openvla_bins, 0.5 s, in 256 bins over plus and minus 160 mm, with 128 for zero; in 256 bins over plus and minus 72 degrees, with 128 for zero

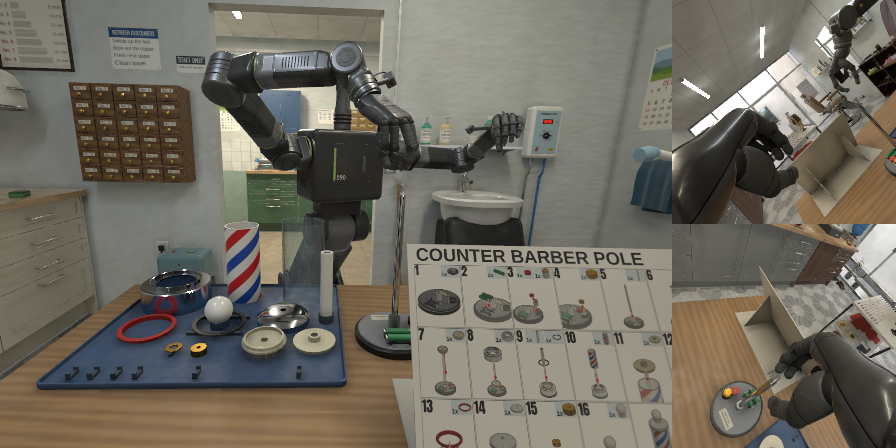R 121 -125 664, 8 95 30, 62 18 -76, 30, tips 15 24 124, 24 69 125, 6 70 125, -10 40 67, -22 39 60. L 464 -225 924, -24 84 -49, 33 55 77, 16, tips 15 -31 124, 21 -62 125, 4 -62 126, -12 -62 122, -28 -65 109. Base. Camera 397, 2 -98 -22

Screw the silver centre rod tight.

135 141 117 122 115 132 82 128 128 128 128 128 128 128 128 128 128 128 128 128 128 128 128 128 128 128 128 128 42 128 128 128 128 128 128 128 128 128 128 128 128 128 128 128 128 128 128
